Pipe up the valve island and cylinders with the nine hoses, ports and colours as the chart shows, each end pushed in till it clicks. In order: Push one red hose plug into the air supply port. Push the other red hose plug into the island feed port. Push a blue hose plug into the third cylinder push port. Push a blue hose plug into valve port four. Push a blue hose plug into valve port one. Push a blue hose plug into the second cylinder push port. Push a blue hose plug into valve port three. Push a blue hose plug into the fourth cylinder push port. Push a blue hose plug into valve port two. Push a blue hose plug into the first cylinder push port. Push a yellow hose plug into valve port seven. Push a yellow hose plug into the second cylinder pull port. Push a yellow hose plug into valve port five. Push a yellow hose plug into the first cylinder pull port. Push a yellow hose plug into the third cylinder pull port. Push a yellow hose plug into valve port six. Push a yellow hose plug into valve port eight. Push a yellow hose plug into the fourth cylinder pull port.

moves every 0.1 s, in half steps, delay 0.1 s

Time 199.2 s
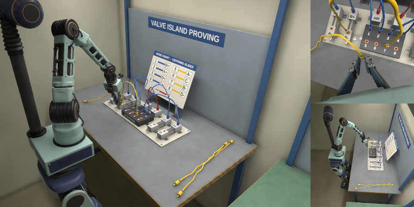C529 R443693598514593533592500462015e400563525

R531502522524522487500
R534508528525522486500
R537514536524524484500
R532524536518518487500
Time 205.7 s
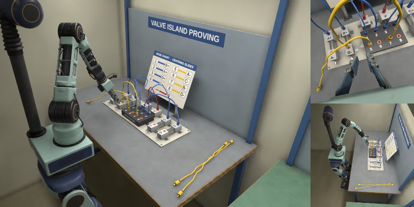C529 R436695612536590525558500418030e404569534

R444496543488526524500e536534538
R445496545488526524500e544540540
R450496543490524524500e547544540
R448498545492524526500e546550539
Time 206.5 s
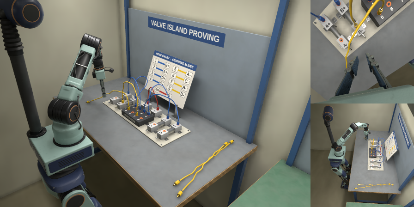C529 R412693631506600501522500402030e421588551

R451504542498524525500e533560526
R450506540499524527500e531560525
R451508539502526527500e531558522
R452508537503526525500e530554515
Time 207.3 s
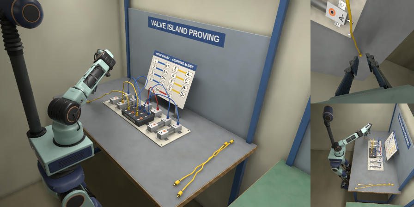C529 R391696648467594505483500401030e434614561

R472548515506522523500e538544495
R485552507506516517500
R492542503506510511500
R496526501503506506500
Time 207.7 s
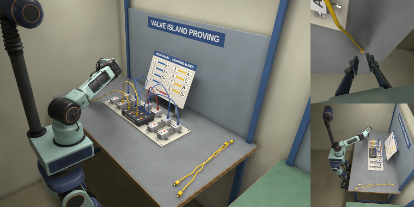C529 R385706652454587516467500406030e442623560

R497512500503504503500
R499506499501502501500
hold
R500500500
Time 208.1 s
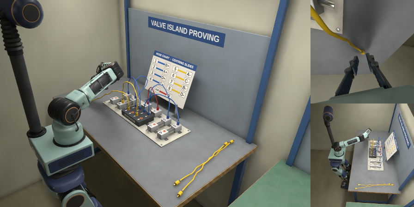C529 R384710652452586519463500407030e444625559

hold
hold
R496510501500488500497
R492520503500478500500
R490532504500478500500
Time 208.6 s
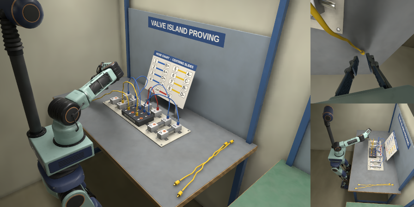C529 R384711652451586517467500406028e444627560

R489532503500482500500
R489528503500488500500
R492522503
R497516503
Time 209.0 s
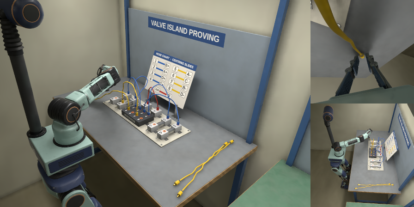C529 R381717653449586510480500402027e439635564

R500508500
hold
R500500500
hold
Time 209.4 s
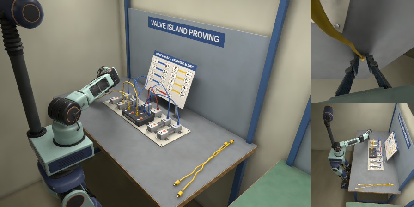C529 R381719653449586510480500402027e438637564

hold
R500500500500500500473
hold
hold
hold
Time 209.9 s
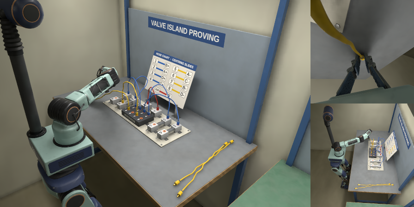C529 R381719653449586510480500402016e438637564

hold
hold
R500496500
R497476500500494494500
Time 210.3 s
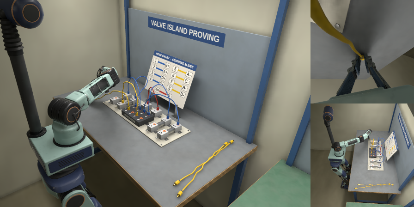C529 R381719653449586510480500402015e438637564

R494452500498490487500
R492426503497484477500
R490410504495480473500
R492406503497478472500
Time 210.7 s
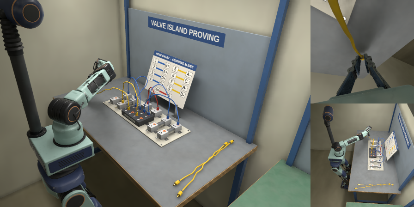C529 R380707654459591505489501401015e432630566

R496414501498478470500
R506426500501478470500
R513440498501478470500
R524454498502478472500
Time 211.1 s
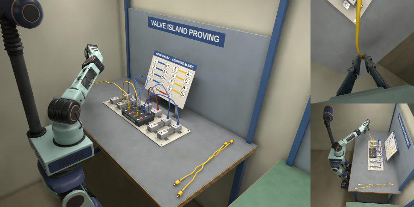C529 R380690654480598499506501400015e416621569

R532468495504478470500
R541480495505478472500
R548488494505478472500
R555498492507478470500
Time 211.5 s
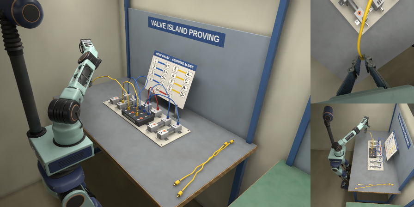C529 R388683653501600501523500403015e410615568

R559506491508478472500e527454478
R563512489510478473500
R566514489511480474500
R565516491512480476500
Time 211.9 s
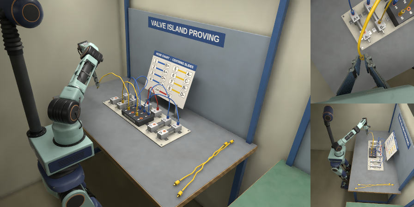C529 R401685651522597510539500408015e416606563

R568518491512478476500
R569520495512478476500
R571524499514480477500
R569532512514480477500
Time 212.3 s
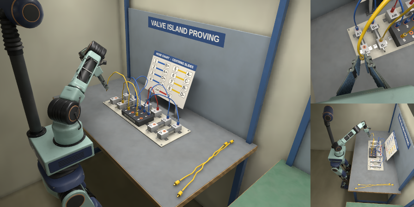C529 R416689649537590524554500416015e423598557

R563540522514482480500
R544548521510488487500
R519546512504494496500
R506534506501498499500
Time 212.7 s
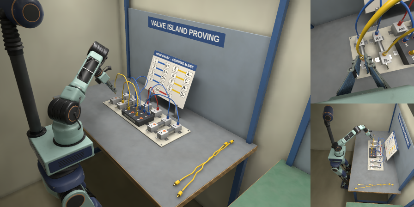C529 R428698653544582536563500422015e427598556

R501520501
R500510500
hold
R500502500
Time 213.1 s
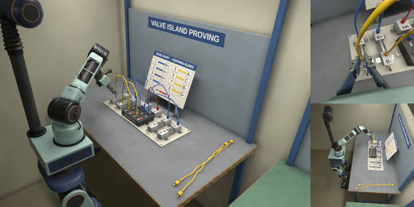C529 R428703653544582536563500423015e427601558

hold
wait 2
R500504497501500499500
R499508496504500499500
R500510497
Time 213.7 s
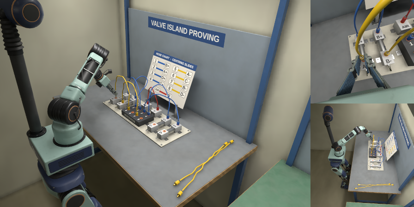C529 R428703653545582537563500423015e427601558

R501508499
R500508500
R500510500
R500514500499500501500
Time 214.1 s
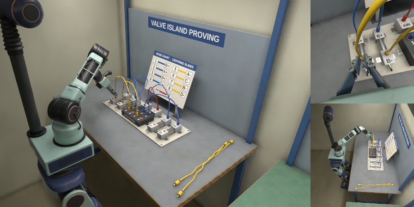C529 R428705653545581538563501423015e426601558

R500518500
hold
hold
R500508500
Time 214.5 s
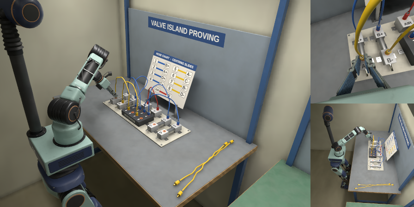C529 R428707653545581538563501423015e426603559

hold
R500510500
R499516499
R499522499497500503500
R499530499
R499534499
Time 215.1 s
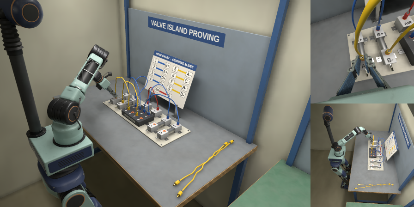C529 R428707653545581538563501422015e426603559

R499534499
hold
hold
R499514499
R500502500497498500500
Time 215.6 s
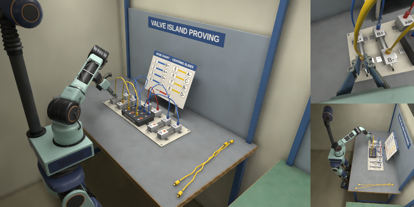C529 R428709653545581538563501422015e426604560

R500498500
R500496500500500500500
hold
hold
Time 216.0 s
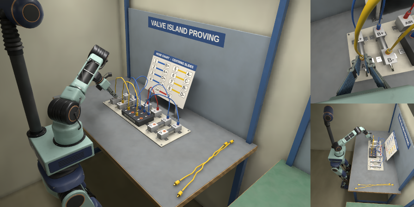C529 R428709653545581537563501423015e426603559

R500496500500500500514
hold
hold
hold
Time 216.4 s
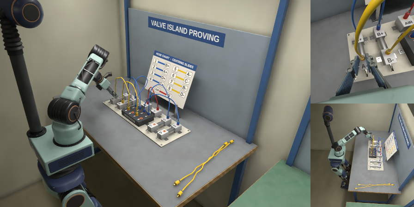C529 R428708653545581538563501423029e426603559

R499500499
R493486493
R483470486497500500500
R467448474493498504500
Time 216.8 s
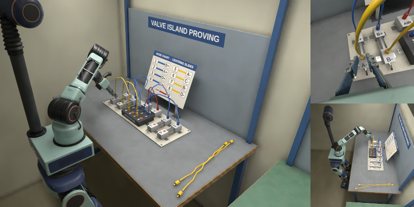C529 R426706652545581537563501423030e426602559

R456436462490498510500
R451440458486496517500
R450456457481492523500
R454470461476492524500
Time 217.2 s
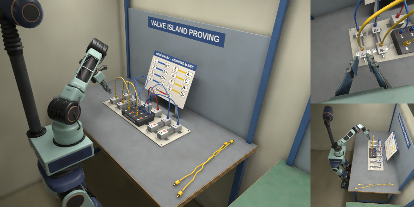C529 R417693644535588532566501425030e427593553

R457476464475492526500
R457480467474494527500
R461484468475494523500
R469488475479494519500
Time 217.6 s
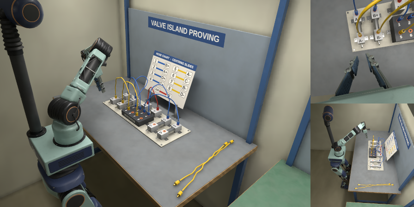C529 R407688636516597516570500429030e432592550

R476492482485496516500
R486496489490498510500
R493498493494498506500
hold
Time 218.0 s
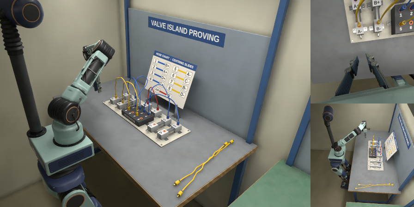C529 R403686632507600507572500431030e435595550

R499500499
hold
hold
hold
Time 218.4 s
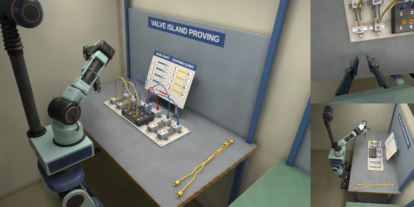C529 R402686632506600507572500431030e435595550

B500496500
B500490501
B500484501
B500478501
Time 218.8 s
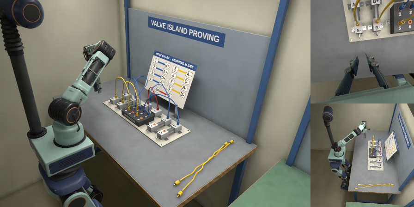C529 R404686630506600506573500431030e436595549

B500472501
B500469502
B500467502
B500467502
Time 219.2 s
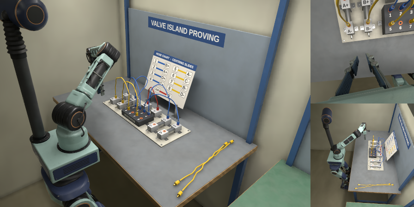C529 R411686620506600507573500432030e443595540

B500468502
B500470501
B500474501
B500479501
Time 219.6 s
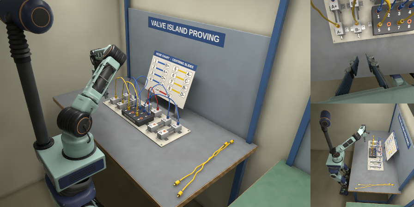C529 R419686609506600507573500432030e452595529

B500485501
B500492501
hold
hold
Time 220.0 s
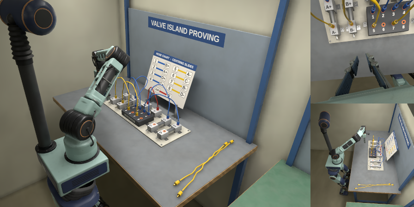C529 R422686605506600507573500432030e456595524

hold
hold
hold
R506500494503496497500
R511500486508492491500
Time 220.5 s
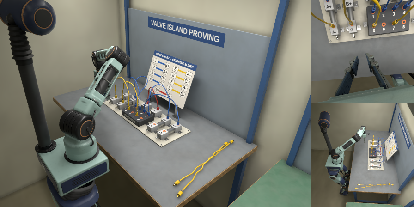C529 R422686605506600507573500432030e456595524

R519498474515486487500
R526498464521480484500
R532500459521478484500
R531500457522478486500
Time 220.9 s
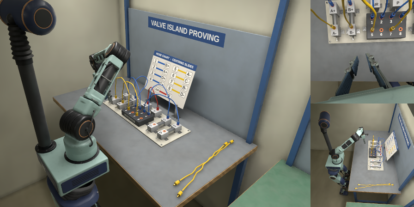C529 R426686600514597519580500440030e458587516

R532500459522478486500
R533500457524478487500
R538502453525478488500
R543502444524478490500
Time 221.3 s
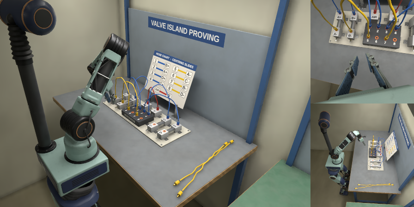C529 R433686591519590539589500455030e458574501

R551502436520478491500
R557504427517480494500e502468421
R561506420511484497500e516478418
R561504420504486499500e517484419
